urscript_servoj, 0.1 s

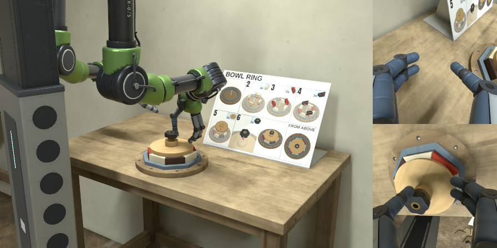R joints -11 -10 100 50 -93 86, 362 -53 106, -4 17 -98, 27 -95 -18, 60, tips 0 -44 146, 12 33 146, -12 33 146. L joints 37 -18 97 59 -105 4, 404 221 131, 71 -41 -57, -50 -87 0, 52, tips 0 35 145, 12 -34 147, -12 -34 146. Torso joints 807. Base. Camera -437 -1231 600, 54 79 -31, 83 -56 0
servoj([-0.1934, -0.1764, 1.7440, 0.8751, -1.6271, 1.5076]) # right
rq_move(133) # right
set_thumb([0.000, -0.044, 0.146]) # right
set_index([0.012, 0.033, 0.146]) # right
set_middle([-0.012, 0.033, 0.146]) # right
servoj([0.6503, -0.3164, 1.7014, 1.0287, -1.8327, 0.0669]) # left
rq_move(150) # left
set_thumb([0.000, 0.035, 0.145]) # left
set_index([0.012, -0.034, 0.147]) # left
set_middle([-0.012, -0.034, 0.146]) # left
set_torso([0.807])
set_base([0.000, 0.000, 0.0000])

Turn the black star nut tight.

servoj([-0.1089, -0.2128, 1.7766, 0.8591, -1.7499, 1.4062]) # right
rq_move(156) # right
set_thumb([0.000, -0.032, 0.145]) # right
servoj([0.6554, -0.3230, 1.7089, 1.0280, -1.8366, 0.0629]) # left
rq_move(149) # left
set_middle([-0.012, -0.034, 0.147]) # left
